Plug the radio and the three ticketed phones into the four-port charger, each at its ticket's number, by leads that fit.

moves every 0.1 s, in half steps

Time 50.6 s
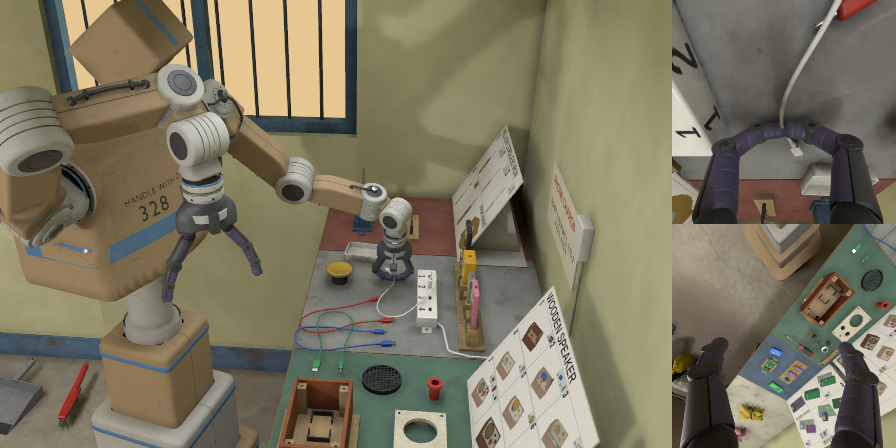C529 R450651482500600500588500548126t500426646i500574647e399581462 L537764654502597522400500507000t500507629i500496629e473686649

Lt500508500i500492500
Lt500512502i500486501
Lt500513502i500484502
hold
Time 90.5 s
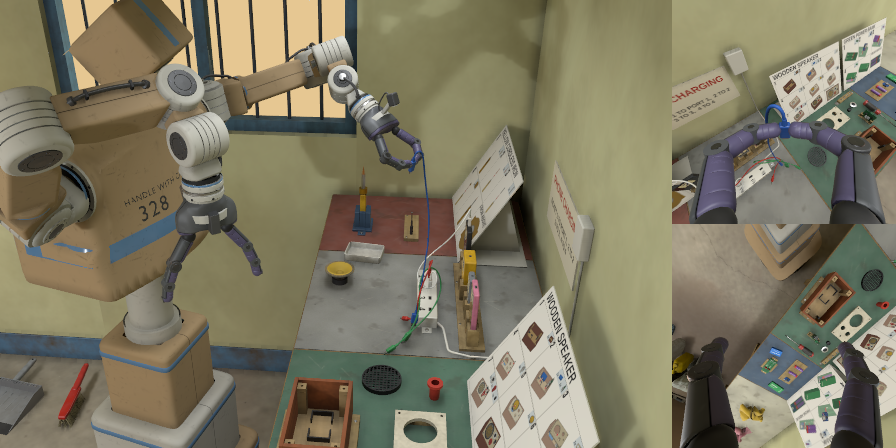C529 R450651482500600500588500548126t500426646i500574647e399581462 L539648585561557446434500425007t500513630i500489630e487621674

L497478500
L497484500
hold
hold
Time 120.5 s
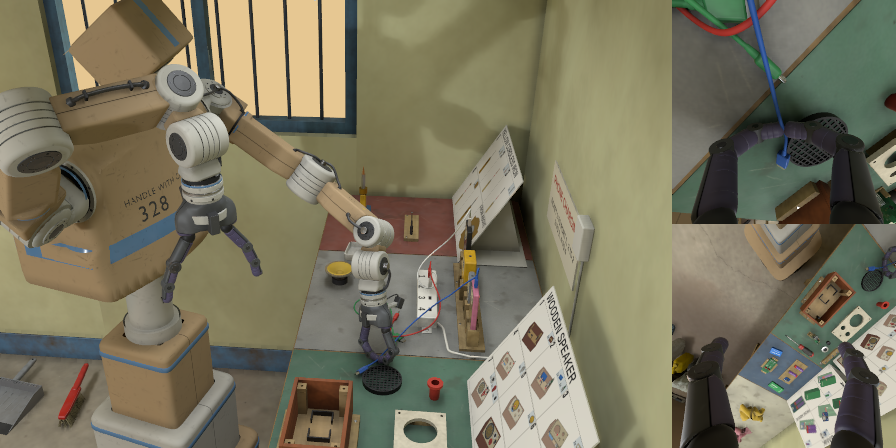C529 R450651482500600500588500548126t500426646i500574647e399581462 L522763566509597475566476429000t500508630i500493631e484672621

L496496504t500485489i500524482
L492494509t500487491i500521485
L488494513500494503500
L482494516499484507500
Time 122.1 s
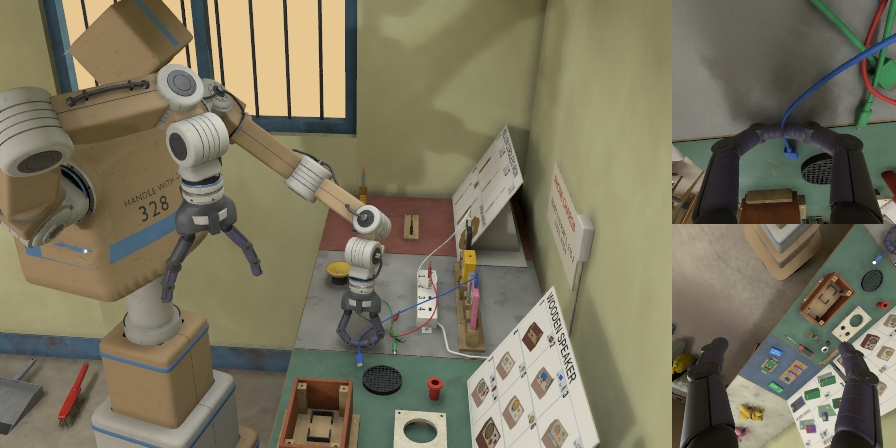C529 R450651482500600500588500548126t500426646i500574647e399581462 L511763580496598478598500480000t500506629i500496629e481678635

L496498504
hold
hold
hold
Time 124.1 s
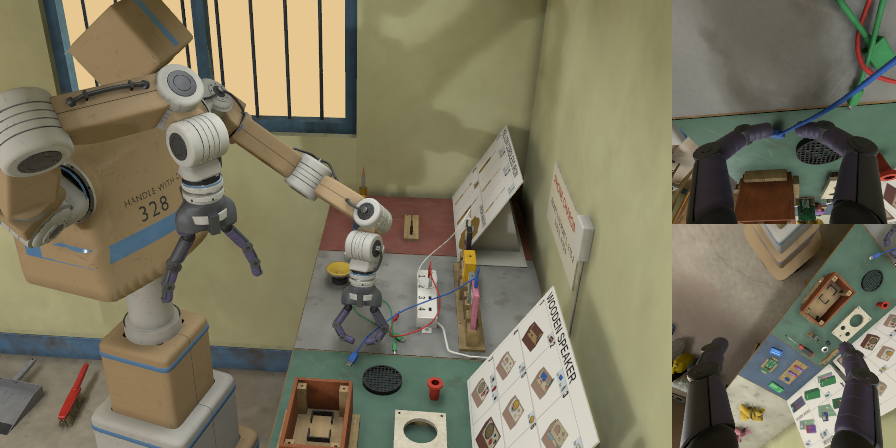C529 R450651482500600500588500548126t500426646i500574647e399581462 L511757575495595469599500484023t500520630i500481631e482678637

L501478466478492504500
L500484473483494504500
L499488480489496503500
L498494487494498500500
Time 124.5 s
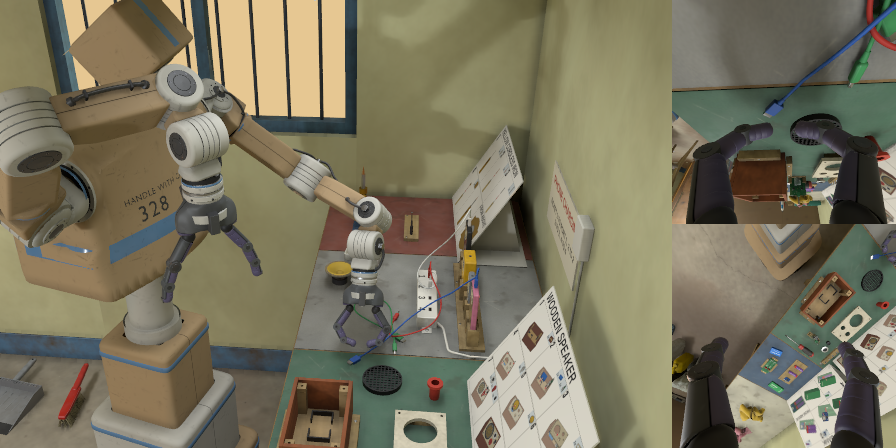C529 R450651482500600500588500548126t500426646i500574647e399581462 L512755570495591459599500488023t500520630i500481631e481679638

hold
L497496500
hold
hold
hold
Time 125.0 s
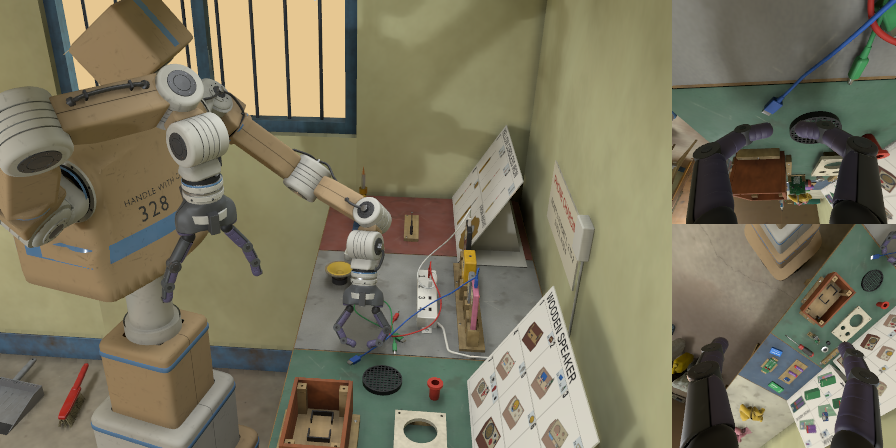C529 R450651482500600500588500548126t500426646i500574647e399581462 L512755569495591459599500488023t500520630i500481631e481679638

L494498500501514499500t500503500i500497500
L490500502504528496500
L490504502504536493500
L489510503504540493500
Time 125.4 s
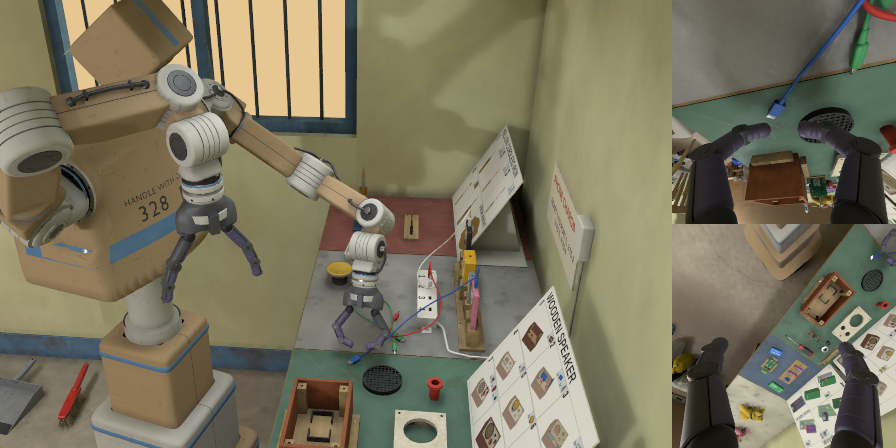C529 R450651482500600500588500548126t500426646i500574647e399581462 L511755569491592461596497471028t500523630i500478631e482677634

L488514505507542493500
L489514503507538493500
L490518502505532494500
L490520502504524496500
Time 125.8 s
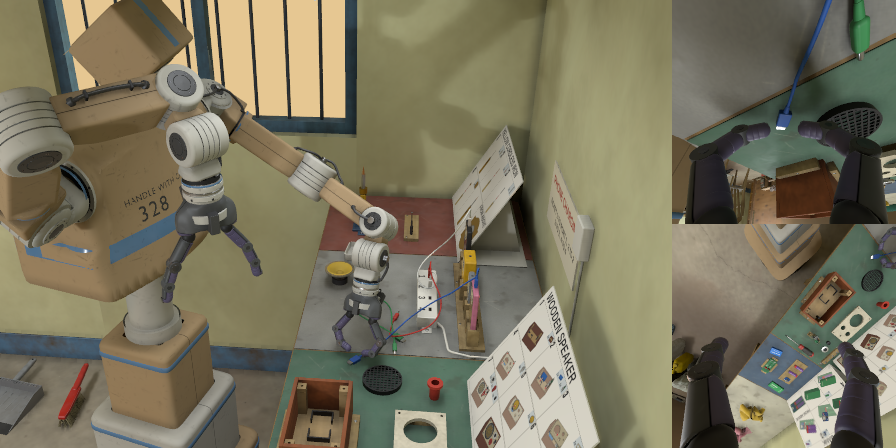C529 R450651482500600500588500548126t500426646i500574647e399581462 L509760570485594469583495444028t500523630i500478631e484673627

L493520502503514497500
L496518502
L497512503
L497504503
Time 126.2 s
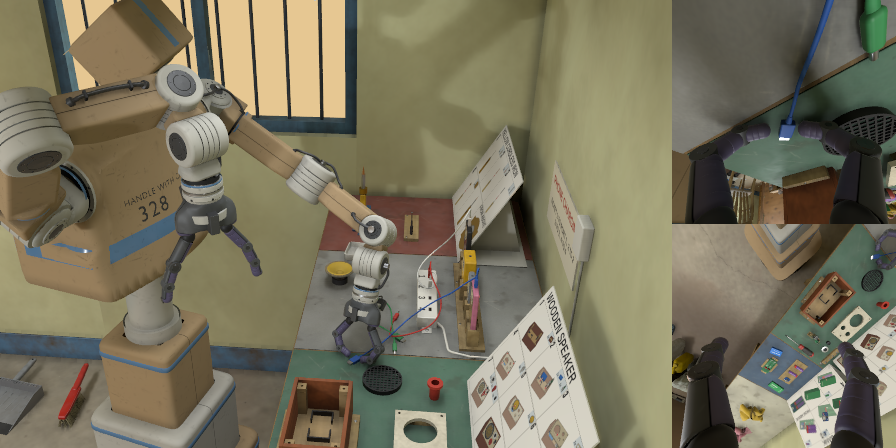C529 R450651482500600500588500548126t500426646i500574647e399581462 L508764570484594470580495440028t500523630i500478630e483673622

hold
L497500503i500499501
hold
hold
Lt500494500i500504501
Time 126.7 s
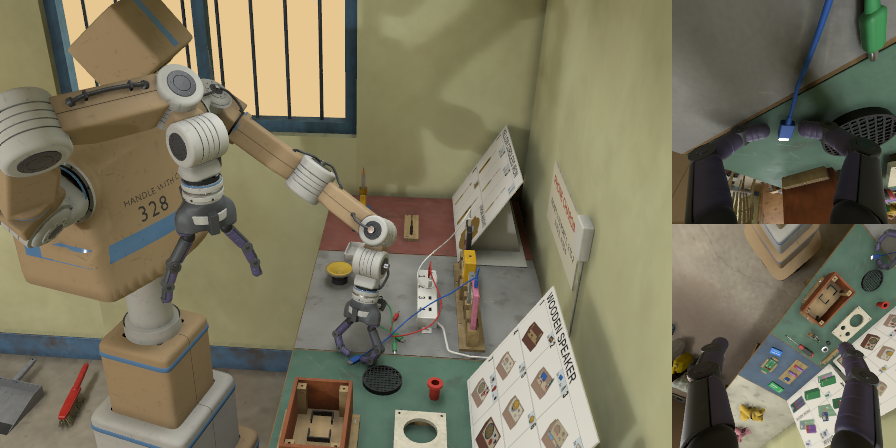C529 R450651482500600500588500548126t500426646i500574647e399581462 L508764570484594471580495441029t500523630i500478630e483672621

Lt500495500
Lt500495500
Lt500497500i500504501
Li500504501
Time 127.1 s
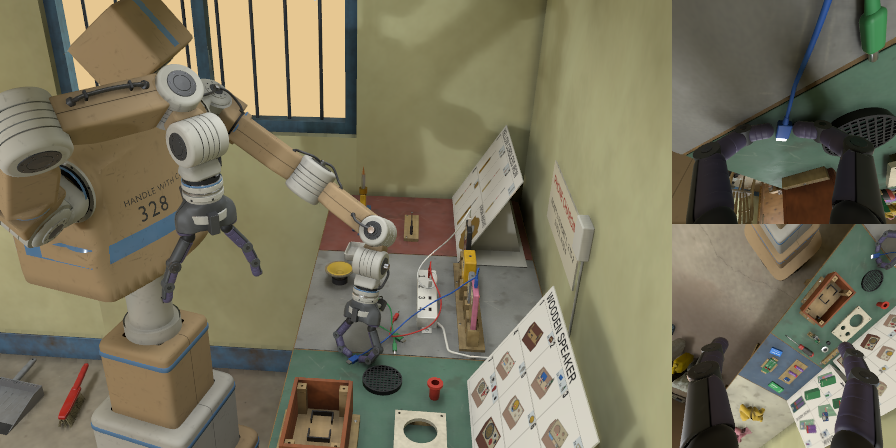C529 R450651482500600500588500548126t500426646i500574647e399581462 L508764570484594471580495441018t500517630i500482630e483672621

Lt500498500
Lt500497500i500504501
Lt500497500i500504501
Lt500501499i500500501
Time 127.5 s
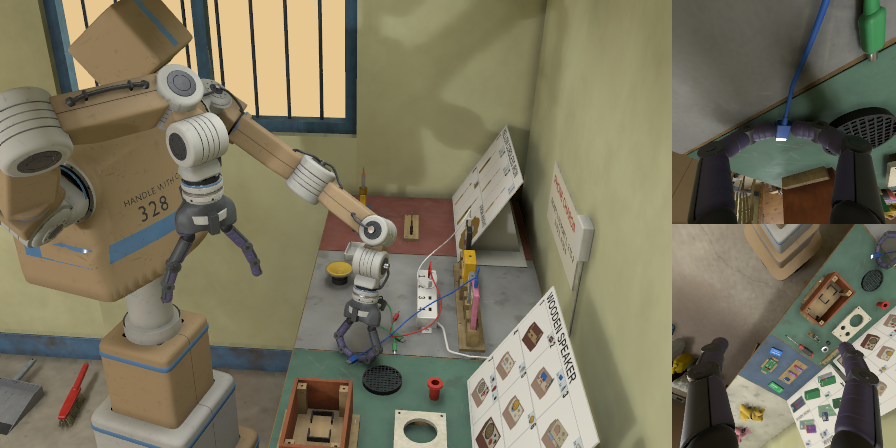C529 R450651482500600500588500548126t500426646i500574647e399581462 L508764570484594471580495441014t500515631i500485630e483672621

Lt500496497i500508496
Lt500490493i500516490
Lt500486491i500521486
L496496502i500520488
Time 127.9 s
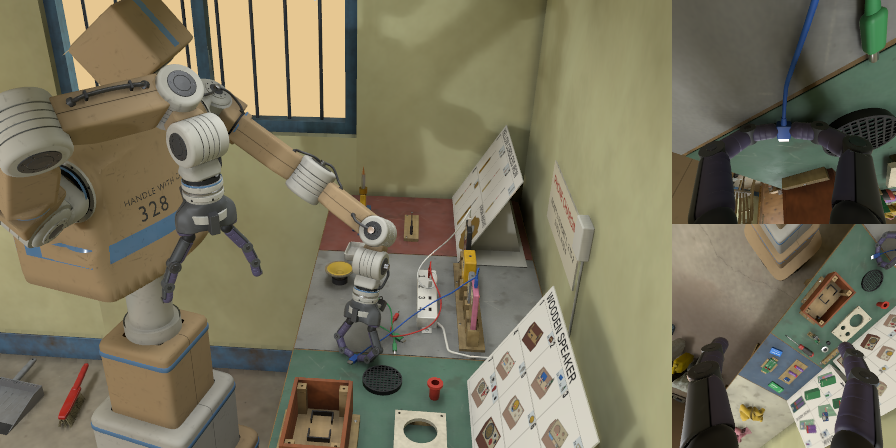C529 R450651482500600500588500548126t500426646i500574647e399581462 L508764570484594471580495441011t500514628i500486629e483673621

L496486502t500487493i500521487
L497472500t500488494i500519489
L500454503499498499500t500492496i500514492
L502442507500494494500t500495498i500510495
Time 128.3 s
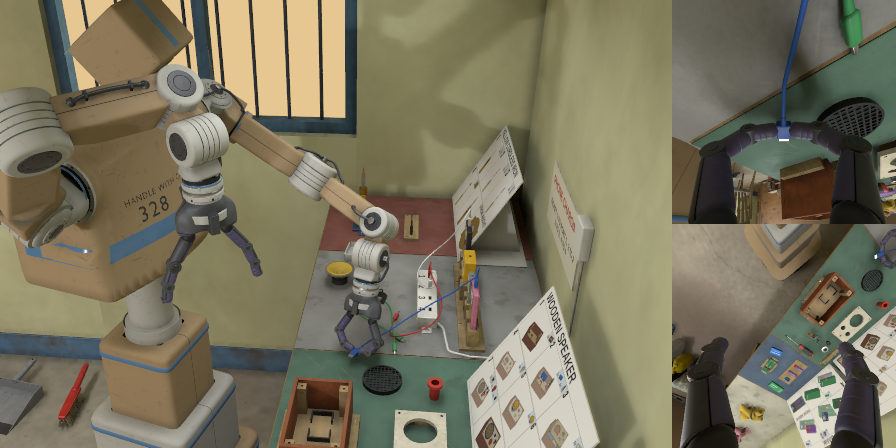C529 R450651482500600500588500548126t500426646i500574647e399581462 L509758570486594470581494442011t500514629i500486630e485672626

L505434510500482482500i500511494e496520567
L511432512499470472500t500493496i500513492
L521438516497460468500t500491495i500515491
L525452517496454472500t500490494i500517489
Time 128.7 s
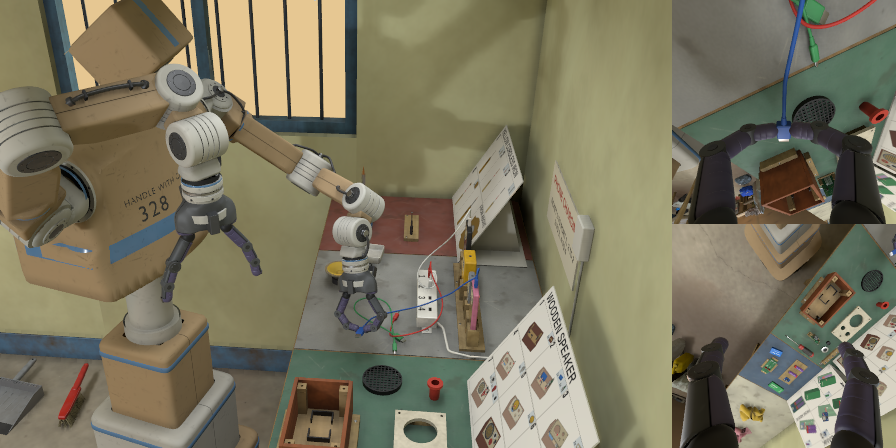C529 R450651482500600500588500548126t500426646i500574647e399581462 L513745572513594470589476462011t500514629i500486630e482677641

L528462517492450474500t500488493i500519487
L528470517489452477500t500487492i500521486
L529478518486452479500
L529486518484450482500t500486492i500522485
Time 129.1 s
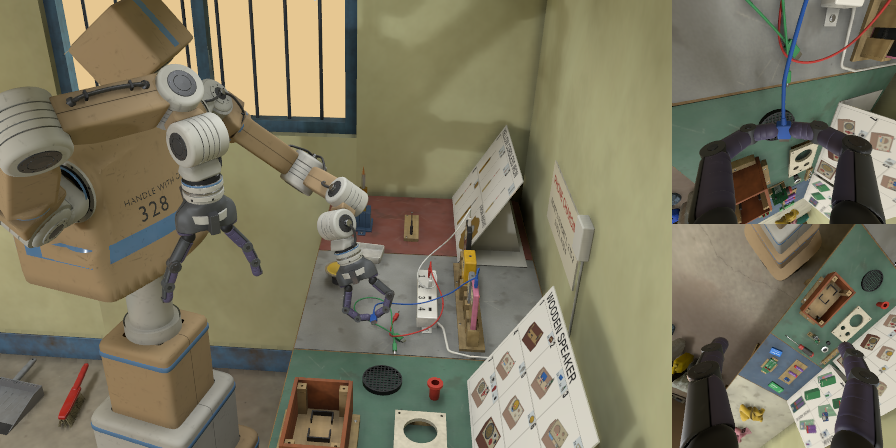C529 R450651482500600500588500548126t500426646i500574647e399581462 L521739576539588471591459499011t500514629i500486630e478681649

L525490517479450484500
L525492517477452487500
L522492517474454487500
L522492517471454487500
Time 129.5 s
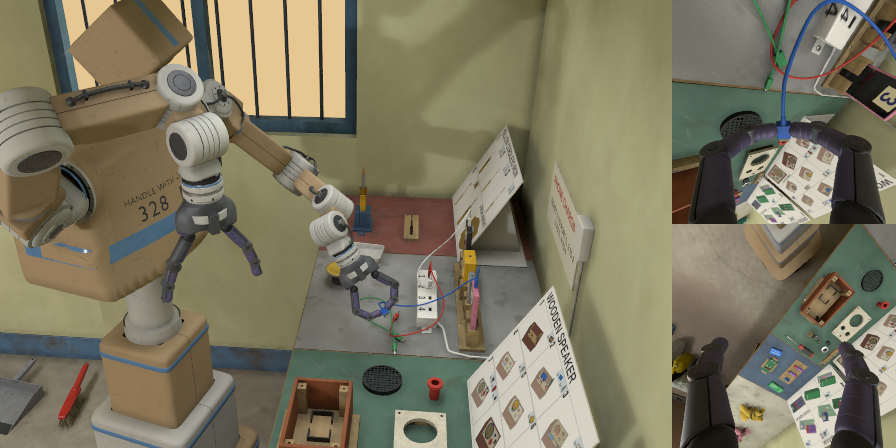C529 R450651482500600500588500548126t500426646i500574647e399581462 L527738580556579474581455538010t500513629i500486630e473684656

L519492517468454490500
L518492519467456492500
L515492519466458493500
L514492521464458492500
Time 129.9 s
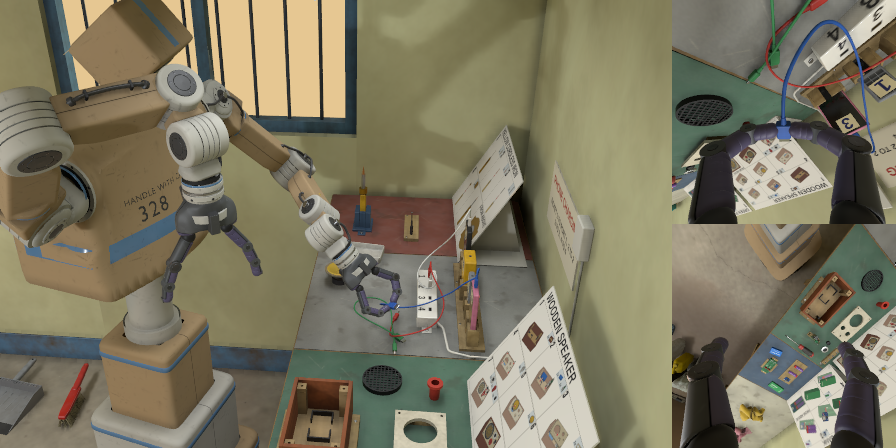C529 R450651482500600500588500548126t500426646i500574647e399581462 L531737584568570476561465571010t500513629i500486630e471684661

L511492521463458493500
L510490519461460495500
L508492521460462496500
L507492522459462495500
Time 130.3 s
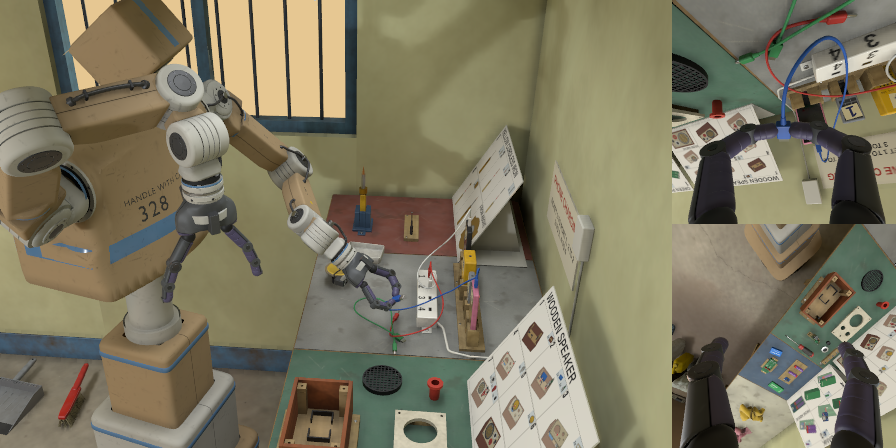C529 R450651482500600500588500548126t500426646i500574647e399581462 L534735588576561479536487593010t500513629i500486630e469685663

L503490521457464497500
L500492521456464498500t500488493i500521486
L497492521457466497500t500487492i500523484
L494492522456466498500t500488493i500521486
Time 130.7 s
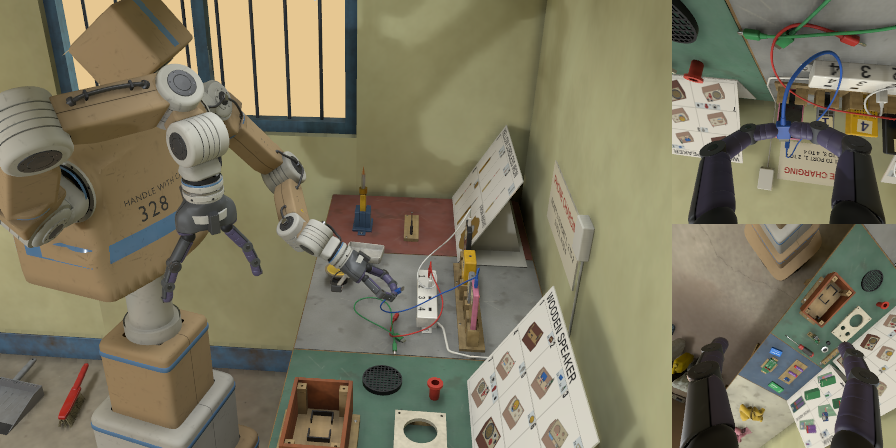C529 R450651482500600500588500548126t500426646i500574647e399581462 L534734593582554481511519598010t500513629i500486630e465688663

L491492519455468500500t500487492i500523484
L491492519455468500500
L491494519455468500500t500488493i500521486
L490494518457472499500t500492496i500516490
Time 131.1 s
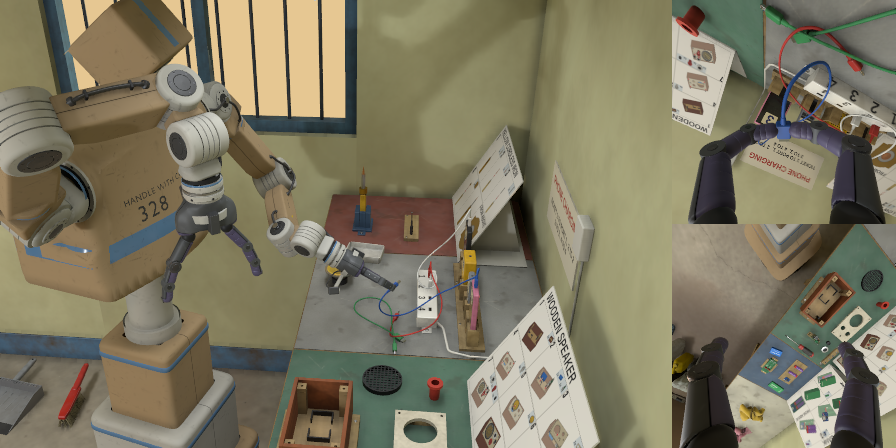C529 R450651482500600500588500548126t500426646i500574647e399581462 L532733597586548483489550586010t500513629i500486630e459692663

L492496512472482499500t500491496i500517490
L497496503t500492496i500516490
Lt500495498i500512494
hold
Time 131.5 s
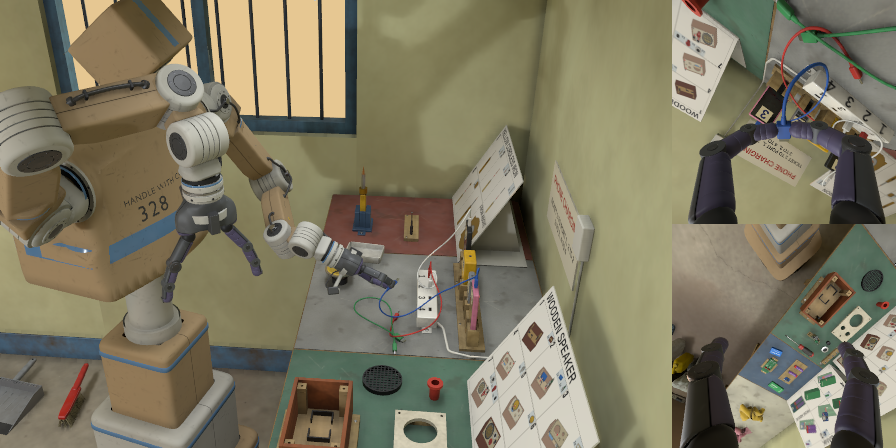C529 R450651482500600500588500548126t500426646i500574647e399581462 L532733598587546484485557581011t500514630i500486630e456693663

hold
hold
hold
L497498497
hold
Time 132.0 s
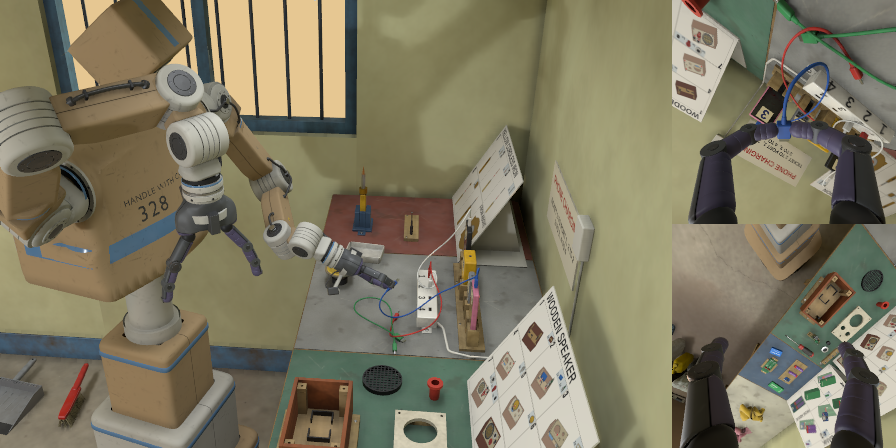C529 R450651482500600500588500548126t500426646i500574647e399581462 L532733597587546484485557581011t500514630i500487630e456693663

hold
hold
L496496510480490501500
L492496517459478501500
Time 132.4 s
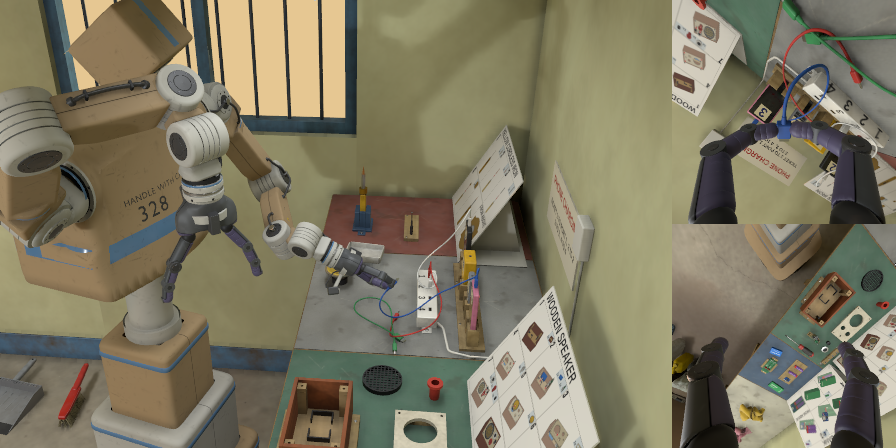C529 R450651482500600500588500548126t500426646i500574647e399581462 L532732599588545484480565574011t500514630i500487630e455693663

L493496520452474500500t500493497i500513492
L495496520453474501500t500492496i500515491
L498498520452476503500t500490495i500517489e486504506
L498498520450476501500t500489494i500519487e486502506
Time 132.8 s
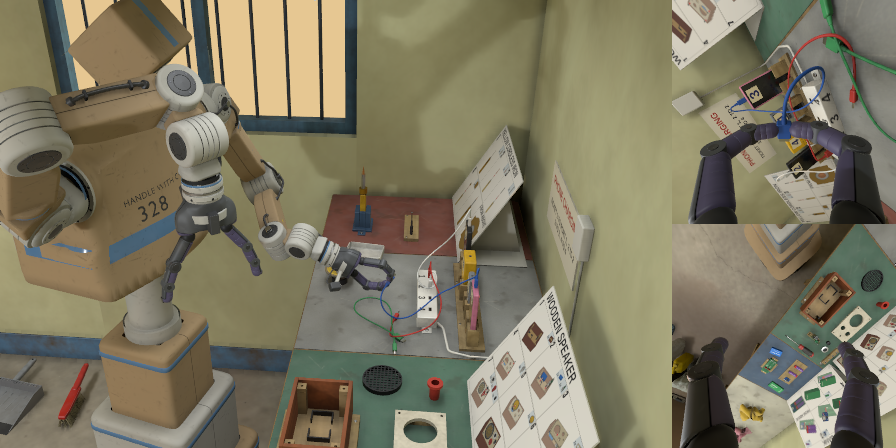C529 R450651482500600500588500548126t500426646i500574647e399581462 L531732603590540485469586541011t500514630i500487630e451695664

L501500520450476501500t500487492i500521485
L501502520450476501500t500486492i500523484
L504502520450478501500
L505502518449480503500
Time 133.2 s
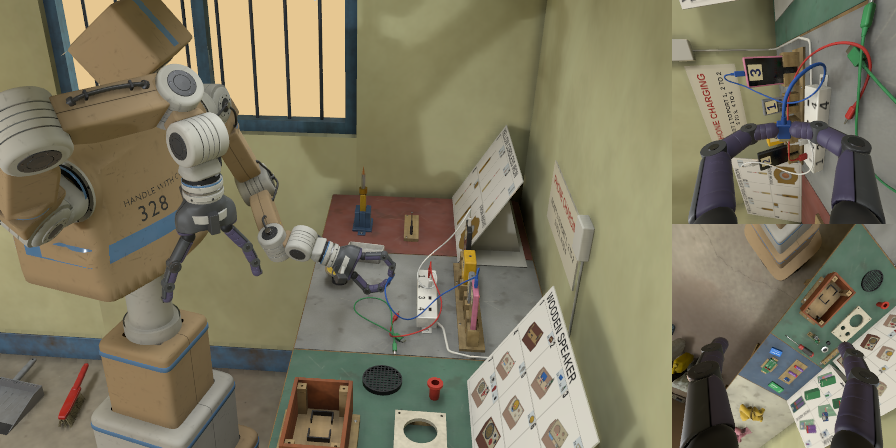C529 R450651482500600500588500548126t500426646i500574647e399581462 L532733607592536487464593501010t500514630i500487630e446696665

L507504517449480503500
L508504515449480503500
L508504515449480503500
L509504517449480503500e496502499
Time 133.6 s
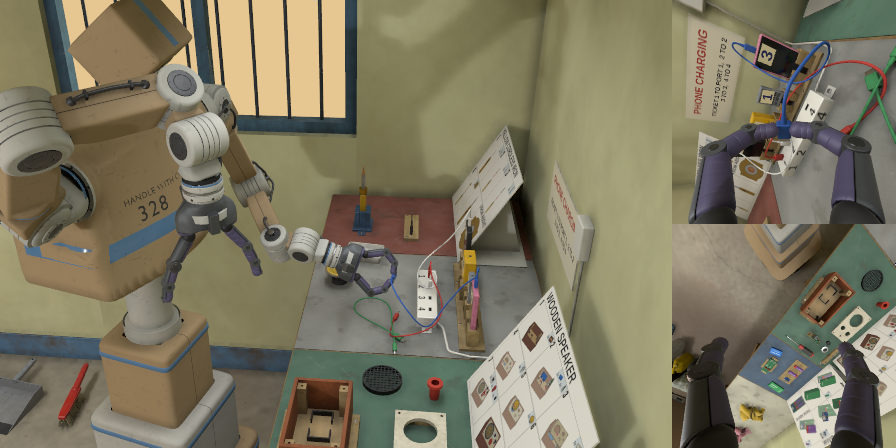C529 R450651482500600500588500548126t500426646i500574647e399581462 L534734610594533488465585461010t500514630i500487630e443697666

L511506515448480504500
L512506514448482504500
L512508514449482503500
L512506514449482503500
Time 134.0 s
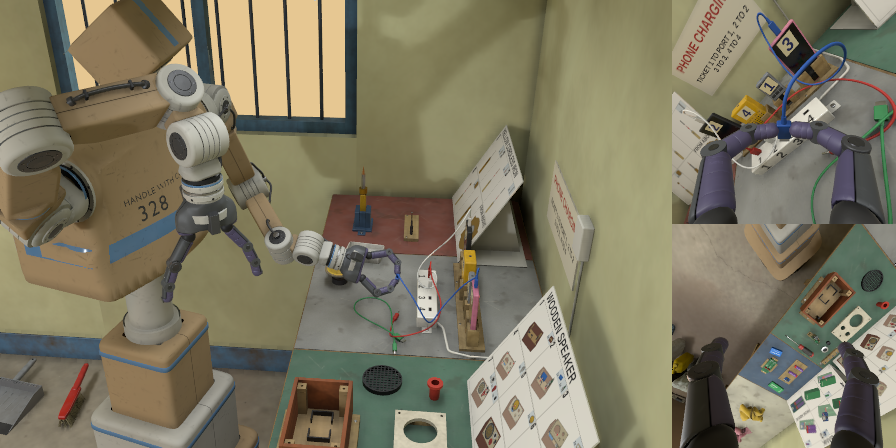C529 R450651482500600500588500548126t500426646i500574647e399581462 L537736613594531489470566431010t500514630i500487630e441698665

L514508515448484504500
L513508512448484504500
L516508512448484504500
L518510513448484504500
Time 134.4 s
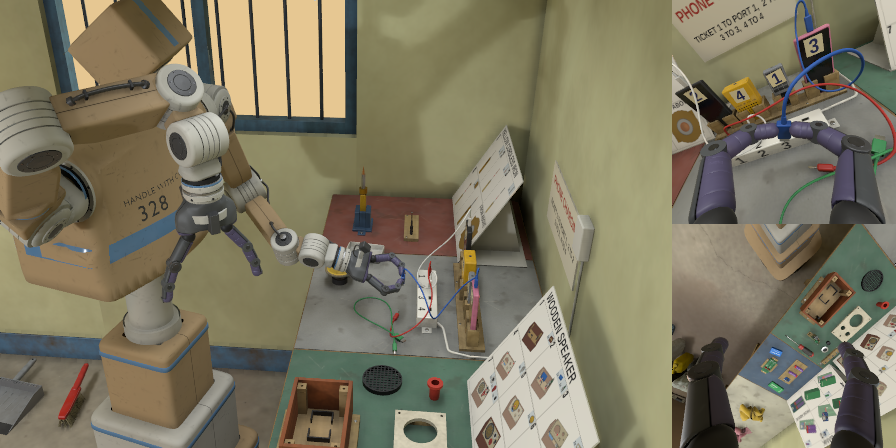C529 R450651482500600500588500548126t500426646i500574647e399581462 L541739616595529489480529406010t500514630i500487630e439699663

L521510513448484504500e505504486
L526512513451484504500
L545520513468490503500
L562530515
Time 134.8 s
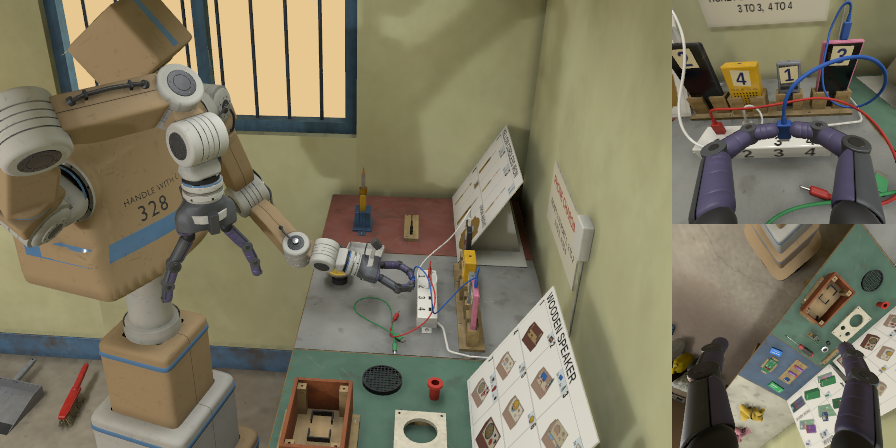C529 R450651482500600500588500548126t500426646i500574647e399581462 L548742619596527489489501401010t500514630i500487630e441700658

L559526510t500488493i500521485
L541518502t500486492i500523483
L524508500
L513504501
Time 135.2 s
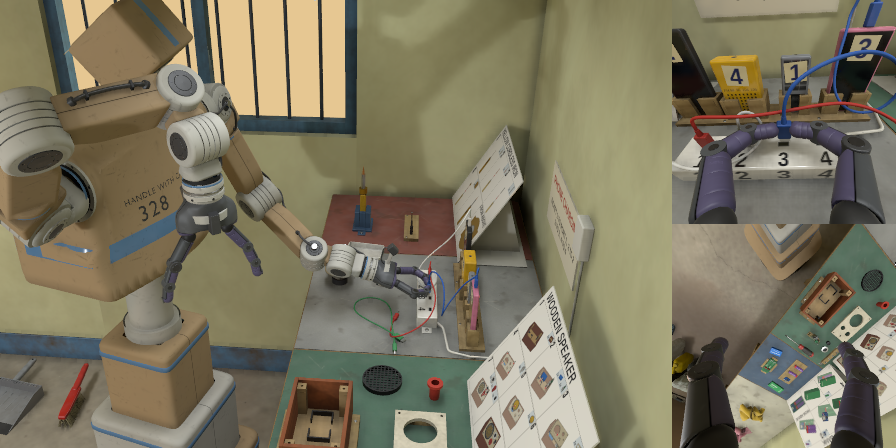C529 R450651482500600500588500548126t500426646i500574647e399581462 L558747620596527489489500401010t500514630i500487630e449700652

L506500500t500488493i500521485
L503498500t500492496i500516489
Lt500495498i500512493
hold
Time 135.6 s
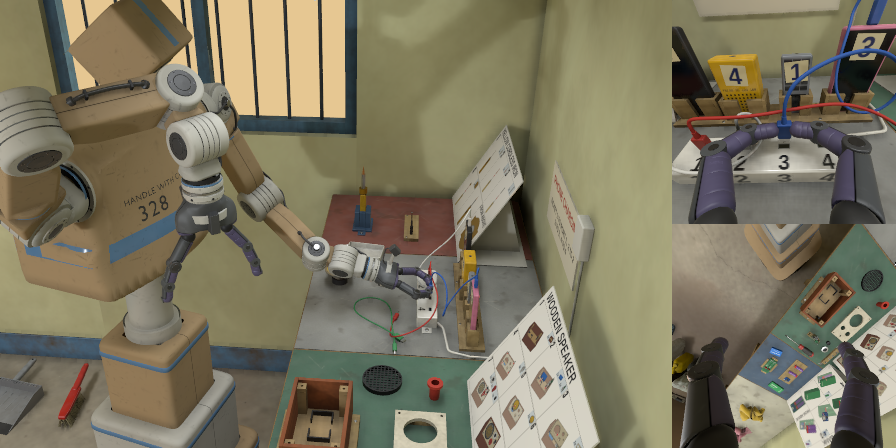C529 R450651482500600500588500548126t500426646i500574647e399581462 L559748620596528489489500401011t500514630i500487630e450699651

Li500512492
Lt500494497
hold
hold
L496500502497500500500
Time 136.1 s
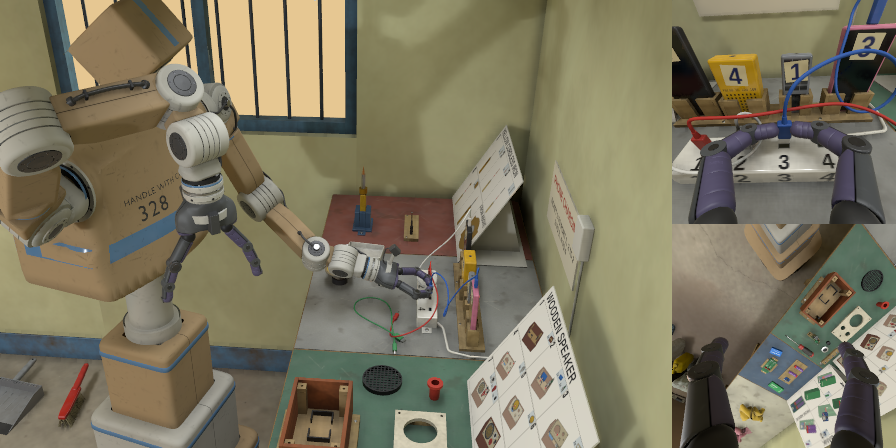C529 R450651482500600500588500548126t500426646i500574647e399581462 L559748620596528489489500401011t500514631i500487630e450699651

L494504503
L496506502
L497506500
L497506500
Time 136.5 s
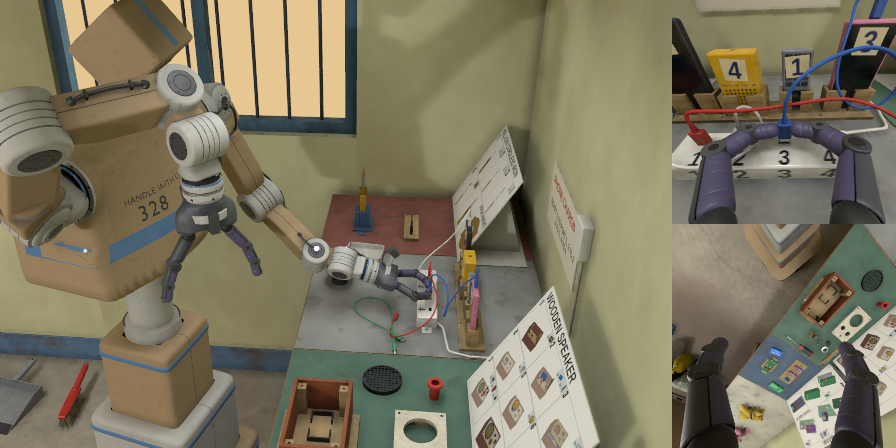C529 R450651482500600500588500548126t500426646i500574647e399581462 L558750620595528489489499401011t500514631i500487630e450700650

L497506500
L499506501
L499510501
L499512501t500492496i500513491
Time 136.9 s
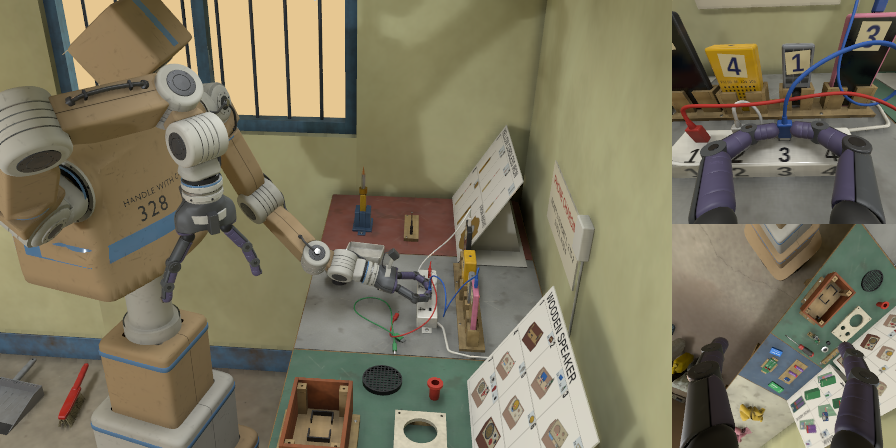C529 R450651482500600500588500548126t500426646i500574647e399581462 L558752620596527489489499401011t500515630i500487629e451700649

L497514500t500491495i500515490
L499512499t500489494i500517489
L499516499t500488493i500519488
Lt500487492i500521486
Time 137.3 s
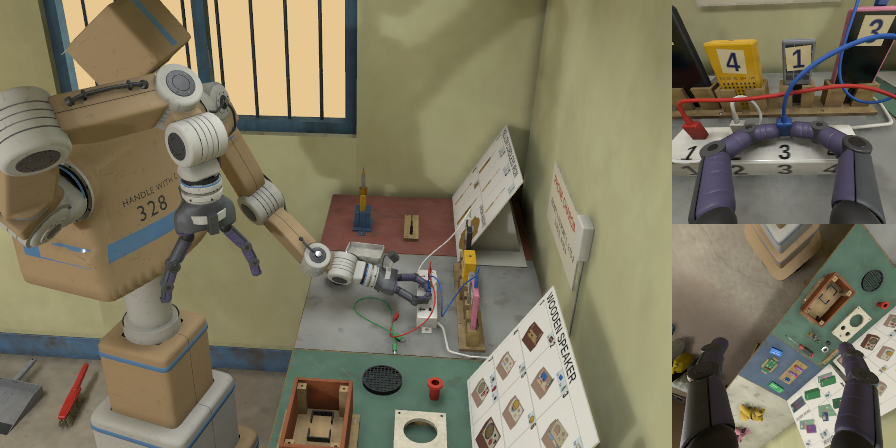C529 R450651482500600500588500548126t500426646i500574647e400581462 L559753620596527489489499401011t500514630i500487629e452700647

L499512499t500486492i500522485
hold
hold
hold
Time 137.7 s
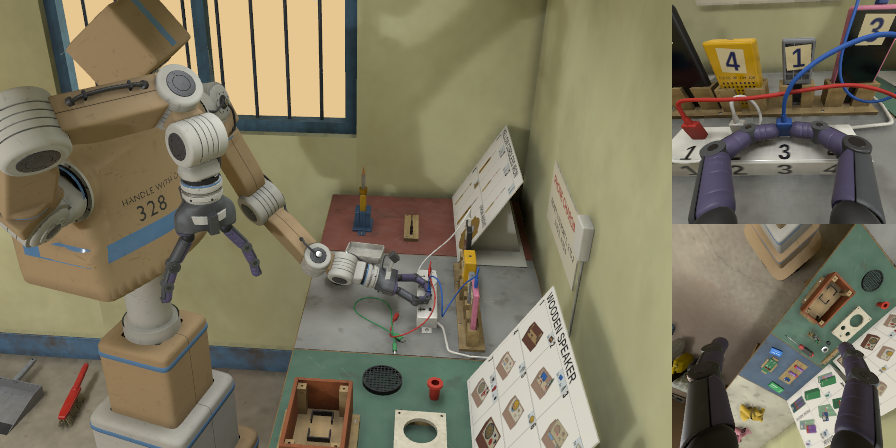C529 R450651482500600500588500548126t500426646i500574647e400581462 L559753620596527489489499401011t500514630i500487628e452699646

L500512500t500485491i500521488
L501512499
L500514500
L500508500
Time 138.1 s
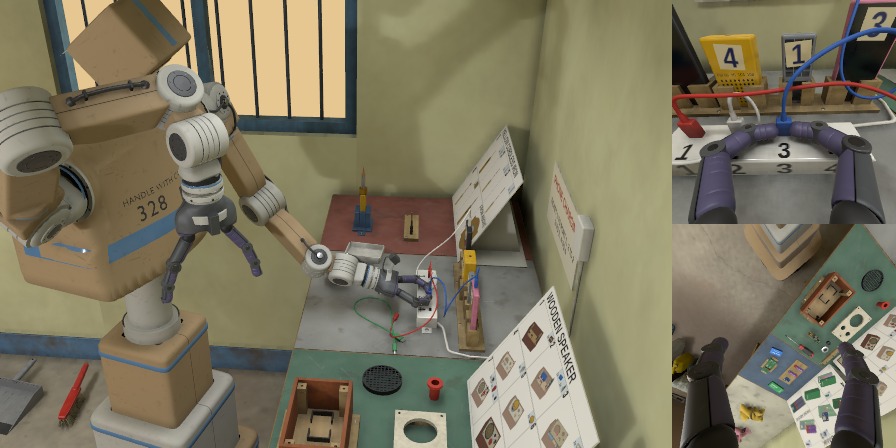C529 R450652482500600500588500548126t500426646i500574647e400581462 L559754620596527489489499401011t500514630i500487629e452699645

L500508500499500501500
hold
hold
L499502499
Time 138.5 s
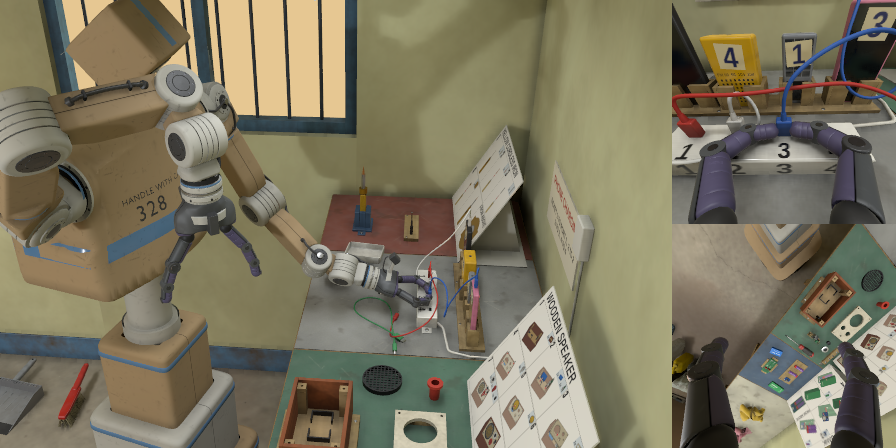C529 R450651482500600500588500548126t500426646i500574647e400581462 L559754620596528490489499401011t500514630i500487629e453699645

L497498500t500490493i500516491
Lt500498498i500505498
L497496500t500505500i500496501
L489492501t500506501i500494502
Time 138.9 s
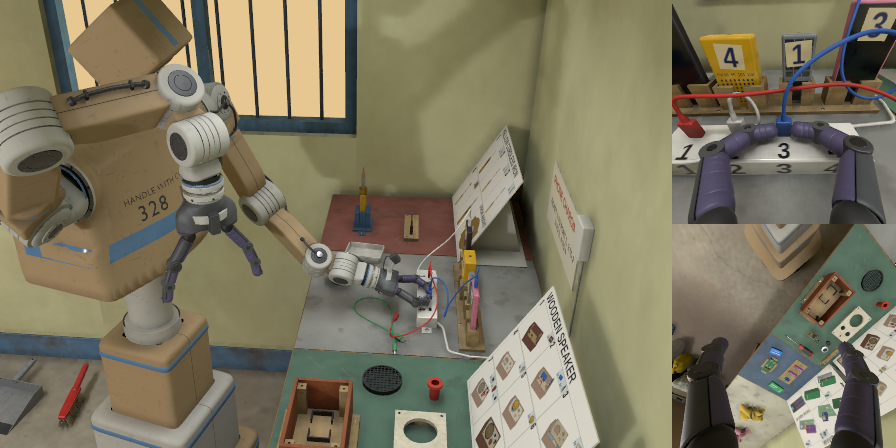C529 R450651482500600500588500548126t500426646i500574647e400581462 L559754620595528489489498401014t500516630i500485630e452700646

L480486501i500494502
L468472506t500502500i500496501e474504538
L456460507504500498500i500499500e467500554
L459460506520506502500e476494556
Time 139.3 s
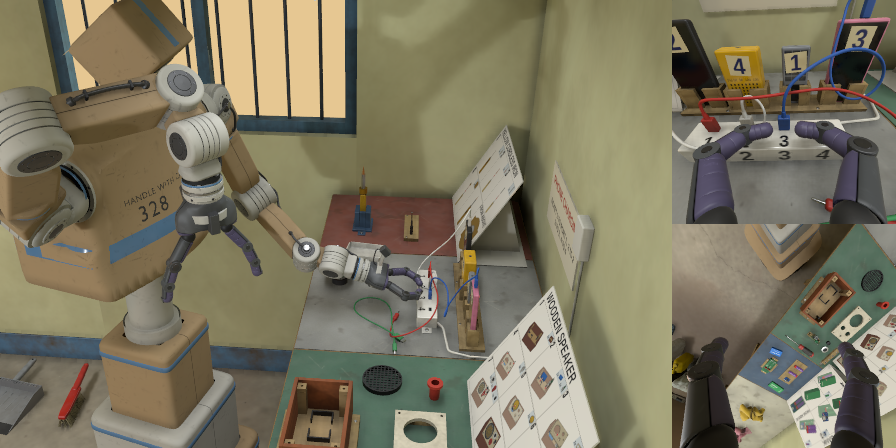C529 R450651482500600500588500548126t500426646i500574647e399581462 L552748621595529490489501401022t500519630i500481631e446700654

L469466504537514504500
L476468503545518503500i500501500
L479470503550522504500
L483470504548522506500
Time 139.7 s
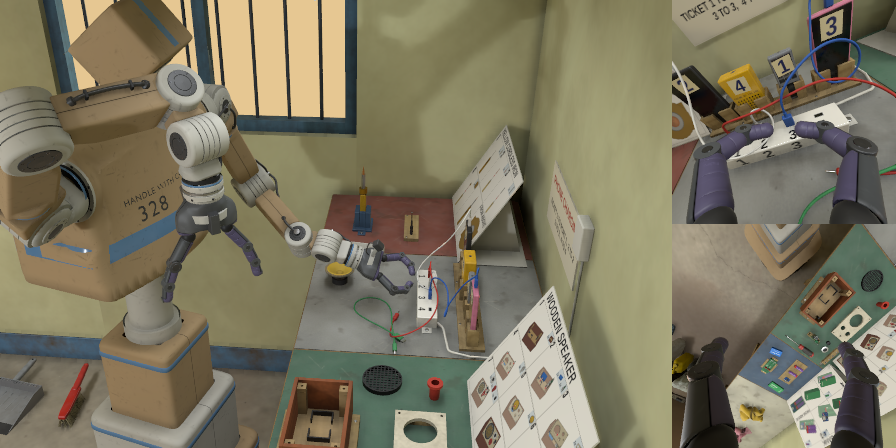C529 R450651482500600500588500548126t500426646i500574647e399581462 L547742621592537488474534409021t500519630i500481631e445697666

L485470502548522506500
L489472498547524505500
L493472496547526505500e530468532
L491476492548526506500e533470527
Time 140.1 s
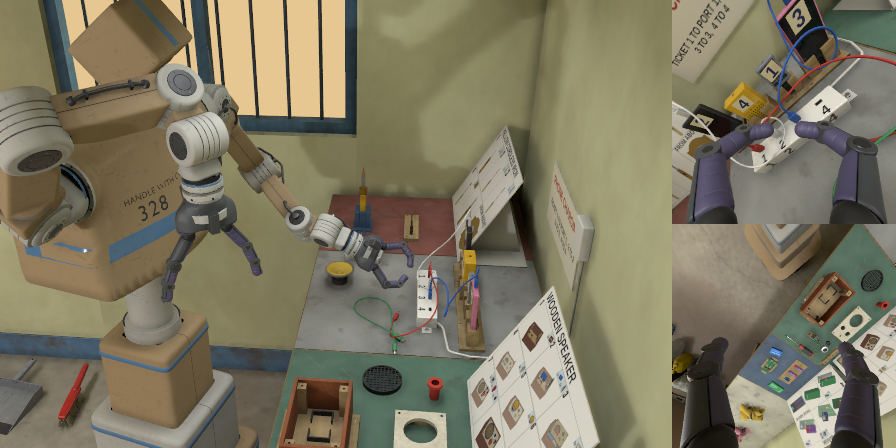C529 R450651482500600500588500548126t500426646i500574647e399581462 L545738621589544486460558429021t500519630i500482631e449691674

L491478486547526505500
L490484481545528503500
L490486481544530505500
L490490481544532505500
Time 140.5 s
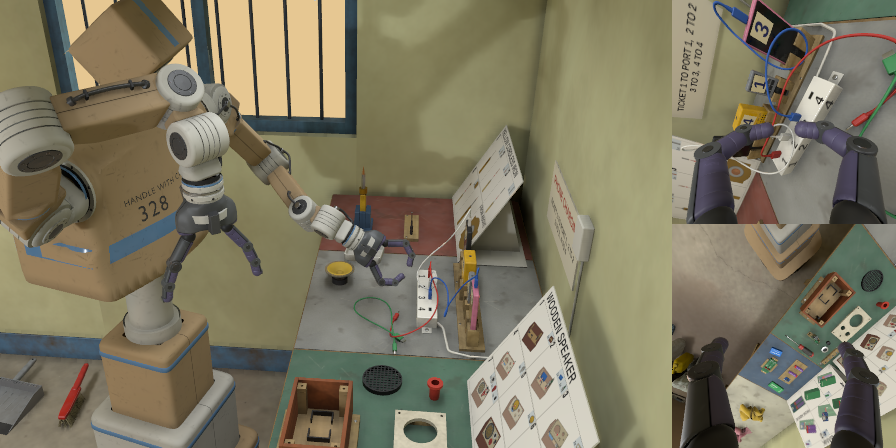C529 R450651482500600500588500548126t500426646i500574647e399581462 L543735618584552485446575462021t500519630i500482631e454686677

L492492479544532505500
L492494479543532506500
L492494479543534506500
L492496479541536505500
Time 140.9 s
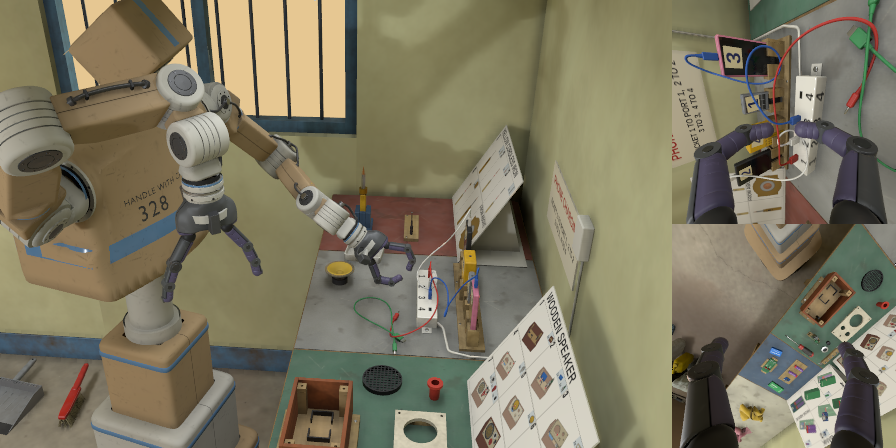C529 R450651482500600500588500548126t500426646i500574647e399581462 L541734613577562484439579508021t500519630i500482631e460682678

L492496479540536504500
L493496481538536502500
L492496479539538505500e530484487
L492498479539538505500
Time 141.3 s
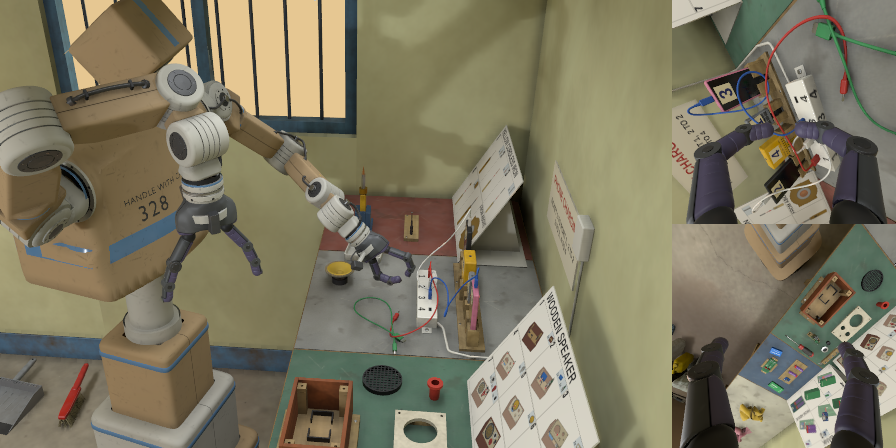C529 R450651482500600500588500548126t500426646i500574647e399581462 L540734608571569483444569546021t500519630i500482631e465679676

L495498482534536504500
L497498489521522503500
L496498496
hold
